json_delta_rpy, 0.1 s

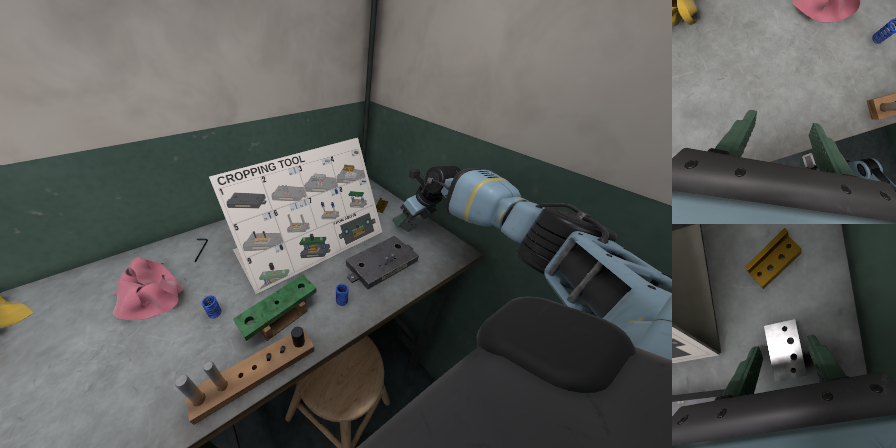R 621 -593 24, 43 3 -90, 7 -100 0, 57. L 461 330 146, 42 -20 -89, -44 -90 0, 68. Base. Head -32 39. Camera 176 -45 545, 66 -41 -63, -53 -85 0

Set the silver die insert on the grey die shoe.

{"right": {"position": {"x": 0.0, "y": 0.2, "z": -1.6}}}
